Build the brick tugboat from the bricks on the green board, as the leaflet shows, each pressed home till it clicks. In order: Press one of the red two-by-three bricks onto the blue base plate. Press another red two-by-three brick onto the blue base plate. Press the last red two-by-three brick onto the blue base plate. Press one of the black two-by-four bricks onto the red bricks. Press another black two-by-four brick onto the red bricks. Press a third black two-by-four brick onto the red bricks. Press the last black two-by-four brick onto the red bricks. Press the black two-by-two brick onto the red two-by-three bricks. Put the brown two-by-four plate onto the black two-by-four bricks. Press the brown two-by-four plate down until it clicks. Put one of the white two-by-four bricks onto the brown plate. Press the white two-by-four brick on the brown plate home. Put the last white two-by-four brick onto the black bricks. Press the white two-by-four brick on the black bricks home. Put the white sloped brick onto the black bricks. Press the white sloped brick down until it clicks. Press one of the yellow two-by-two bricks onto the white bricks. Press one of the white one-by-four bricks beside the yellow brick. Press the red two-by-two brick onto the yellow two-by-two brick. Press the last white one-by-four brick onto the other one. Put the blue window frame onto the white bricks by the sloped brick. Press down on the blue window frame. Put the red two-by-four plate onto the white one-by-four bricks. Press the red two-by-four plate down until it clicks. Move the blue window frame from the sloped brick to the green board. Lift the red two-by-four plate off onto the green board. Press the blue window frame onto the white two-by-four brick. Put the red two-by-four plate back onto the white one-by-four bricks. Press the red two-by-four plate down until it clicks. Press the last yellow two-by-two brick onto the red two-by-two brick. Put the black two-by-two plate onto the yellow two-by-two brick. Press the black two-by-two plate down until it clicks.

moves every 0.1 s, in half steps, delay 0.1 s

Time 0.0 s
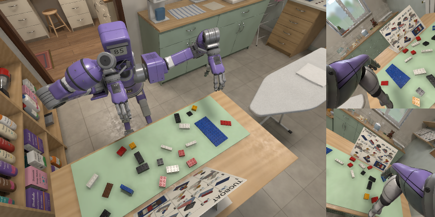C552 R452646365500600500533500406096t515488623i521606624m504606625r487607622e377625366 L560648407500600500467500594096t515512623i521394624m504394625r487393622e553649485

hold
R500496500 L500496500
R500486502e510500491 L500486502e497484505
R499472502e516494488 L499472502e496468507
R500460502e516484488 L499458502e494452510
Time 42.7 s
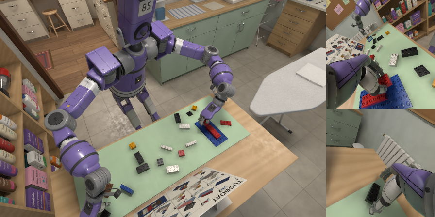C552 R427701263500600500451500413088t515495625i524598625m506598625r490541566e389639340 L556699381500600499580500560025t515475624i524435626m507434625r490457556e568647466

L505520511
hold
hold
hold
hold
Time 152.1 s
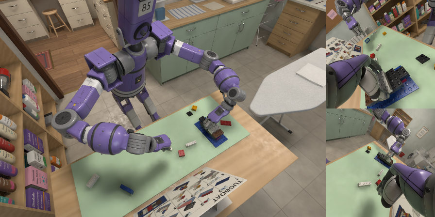C552 R492682329500600500586500552000t521544580i518546624m506543575r490540566e403631334 L563698373500600500585500553057t514492625i523419625m506419625r490457556e564647453

L493502496
Lt502467494m500515497
L500502500
L505502503
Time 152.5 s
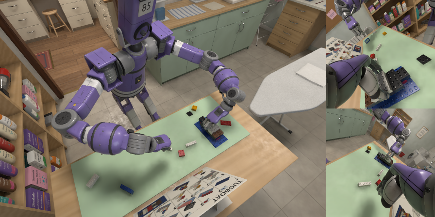C552 R492683329500600500586500552000t521544580i518546624m506543575r490540566e403631334 L563698373500600500585500553057t514492625i523419625m506419625r490457556e564647452

hold
L502504501
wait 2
Lt501475497i499512499m500512498
R500500500 Lt500492500i500504500m500504500
Lt500501500i500499500m500499500
Lt500501500i500499500m500499500
Lt500501500i500498500m500498500
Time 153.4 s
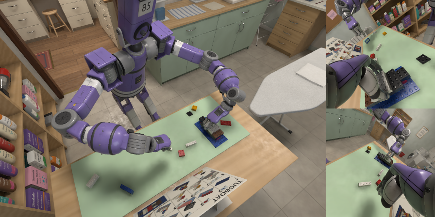C552 R492683329500600500586500552000t521544580i518546624m506543575r490540566e403631334 L563699373500600500585500553061t514493624i524417626m506417626r490457556e564647452

Lt500502500i500498500m500498500
Lt500505500i500494500m500494500r500501501
Lt501505500i500493500m500493500r500501505
Lt501503500r500503506
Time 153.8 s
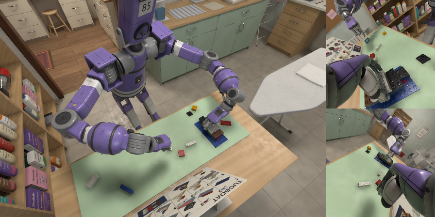C552 R492683329500600500586500552000t521544580i518546624m506543575r490540566e403631334 L563699373500600500585500553069t514497625i524413626m506413626r490458557e564647452

Lr500502507
Lr500501505
Lt500499500
Lr500500502
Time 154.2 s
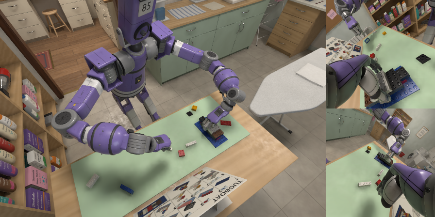C552 R492682329500600500586500552000t521544580i518546624m506543575r490540566e403631334 L563699373500600500585500553074t515499624i524409626m506409626r490460565e564647452

hold
L500498500
L500488500
L500476502e506482501
L500464502
